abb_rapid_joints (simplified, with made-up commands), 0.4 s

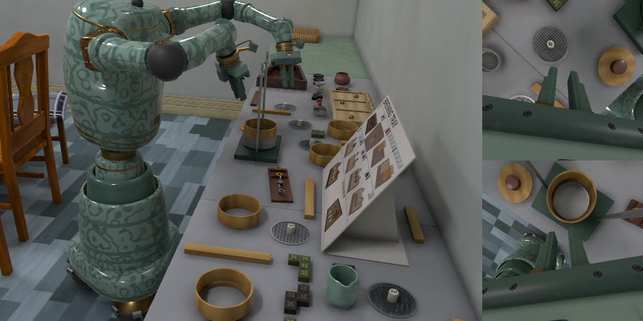R joints 110 40 -88 122 -120 88 12, 471 -79 197, 26 28 -92, 73 -68 -1, 18. L joints 119 52 -113 91 -90 69 -41, 598 261 154, 22 -31 -92, -82 -57 0, 18. Torso joints 240. Base. Camera 701 -1390 618, -15 89 -44, 98 18 4
T_ROB_R: MoveAbsJ [109.8,40.0,-88.1,122.3,-120.5,88.2,11.6], v10, fine, tool0;
T_ROB_R: g_MoveTo 18.0;
T_ROB_L: MoveAbsJ [119.4,51.7,-113.3,90.8,-90.4,69.5,-41.2], v10, fine, tool0;
T_ROB_L: g_MoveTo 17.6;
Set_torso [239.8];
Set_base [0.0,0.0,0.0];

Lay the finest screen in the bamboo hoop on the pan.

T_ROB_R: MoveAbsJ [112.7,50.7,-88.5,121.6,-121.8,93.3,14.1], v300, fine, tool0;
T_ROB_R: g_MoveTo 36.0;
